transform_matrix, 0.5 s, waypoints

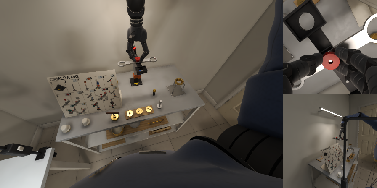R 675 -120 332, 0 -1 -100, 58 81 -1, 20, tips 0 -23 177, 15 18 178, -15 22 178. Base. Camera 130 -21 660, 61 -13 -78, -22 -98 0
matrix: -0.814 0.580 -0.004 0.675 0.580 0.814 -0.007 -0.120 -0.001 -0.007 -1.000 0.332; gripper: 0.020; thumb: 0.000 -0.023 0.177; index: 0.015 0.018 0.178; middle: -0.015 0.022 0.178
base: 0.000 0.000 0.000

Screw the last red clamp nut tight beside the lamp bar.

matrix: -0.808 0.589 -0.004 0.676 0.589 0.808 -0.011 -0.120 -0.004 -0.011 -1.000 0.331; gripper: 0.040; thumb: 0.000 -0.032 0.176; index: 0.015 0.032 0.178; middle: -0.015 0.031 0.178
base: 0.000 -0.001 0.000
